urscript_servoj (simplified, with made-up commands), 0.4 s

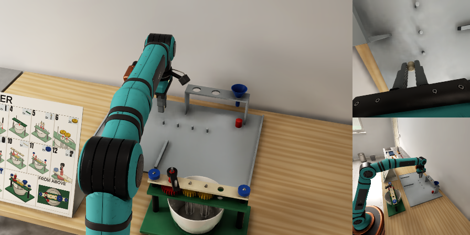R joints -11 22 76 0 82 -84, 867 155 913, 0 0 -100, -100 -9 0, 17. Base. Camera -219 -282 1801, 74 26 -62, 33 -94 0
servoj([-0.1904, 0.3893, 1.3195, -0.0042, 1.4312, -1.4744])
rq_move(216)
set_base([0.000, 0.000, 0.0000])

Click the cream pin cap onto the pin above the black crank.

servoj([-0.1561, 0.2121, 1.4767, -0.0040, 1.4525, -1.5085])
rq_move(255)
set_base([0.000, 0.000, 0.0002])
